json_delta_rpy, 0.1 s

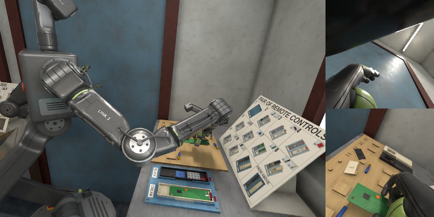R 484 -398 70, -14 12 -98, 65 76 0, 22, tips 17 21 107, 17 72 108, 6 43 69, -10 41 61, -21 40 55. L 218 147 264, 84 -24 49, 44 -24 -86, 96, tips 15 12 123, 21 -106 124, 4 -106 125, -13 -107 122, -28 -104 102. Base. Camera -17 -821 435, 56 76 -33, 81 -58 8

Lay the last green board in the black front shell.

{"right": {"position": {"x": -20.9, "y": -16.1, "z": -1.4}, "grip": 0.07}}
